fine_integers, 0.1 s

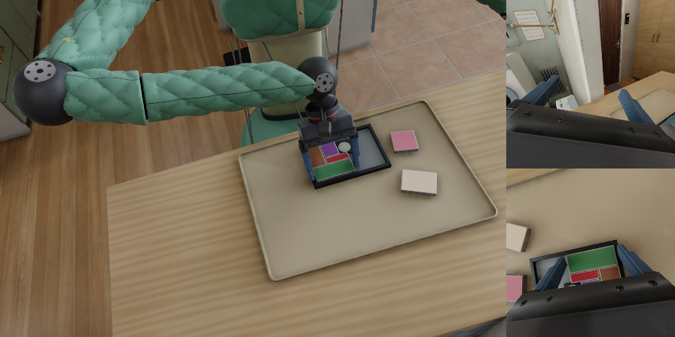R 628 66 32, 50 8 -86, 17 -99 0, 94. L 573 487 368, 97 -25 -7, -26 -90 -36, 110. Camera 1116 -10 831, -54 -11 -84, 6 98 -17
62763,6596,3180,-29804,-2567,-8083,9416,57331,48720,36758,-21373,6845,-20845,11000

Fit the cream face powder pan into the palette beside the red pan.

62771,6651,3590,-29803,-2567,-8090,10316,57287,48730,36780,-21352,6851,-20851,11000
